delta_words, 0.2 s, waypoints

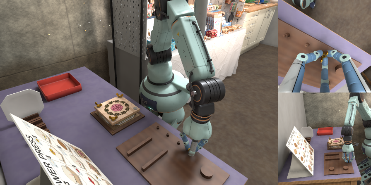R 198 531 442, -1 100 0, 66 0 -75, 9, tips 0 -14 147, 10 6 147, -9 6 146. Base. Camera 560, 1 54 84, 100 -1 0

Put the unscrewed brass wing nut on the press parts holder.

R right 0 close 2t500499500i501500500m499500500 B500500500
